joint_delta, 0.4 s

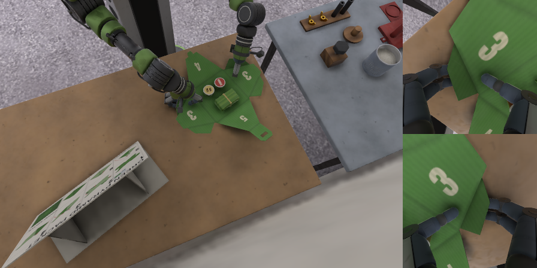R joints -9 -17 107 29 -63 129, 385 -130 762, -1 -2 -100, -61 -79 3, 38, tips 0 -27 128, 12 29 131, -12 27 131. L joints -5 -17 108 30 -65 126, 384 148 764, -2 2 -100, 61 -79 -3, 38, tips 0 27 128, 12 -29 131, -12 -28 131. Torso joints 653. Base. Camera 733 -329 1655, -22 19 -96, 61 79 2

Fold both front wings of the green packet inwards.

R452541480399434591501t500498501i500497498m500500500 L446537481395447594501t500501501i500501499m500500500 B500500500
